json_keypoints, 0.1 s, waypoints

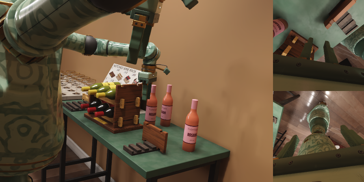R 277 -269 451, -9 12 -99, -48 -88 -6, 110. L 556 333 208, 0 -1 -100, -70 -72 1, 30. Base. Camera 69 -852 495, 34 92 -20, 94 -33 9
{"right": {"points": [288.3, -283.8, 569.6, 308.1, -211.9, 455.3, 246.1, -325.9, 446.8]}, "left": {"points": [555.7, 334.9, 327.8, 538.6, 315.4, 208.0, 573.2, 351.0, 207.6]}, "base": [0.0, 0.0, 0.000]}

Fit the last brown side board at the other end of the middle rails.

{"right": {"points": [288.5, -284.0, 568.8, 308.2, -212.1, 454.6, 246.2, -326.0, 446.1]}, "left": {"points": [560.1, 302.6, 305.9, 539.6, 287.6, 186.0, 579.6, 317.1, 185.8]}, "base": [0.1, -0.5, 0.001]}
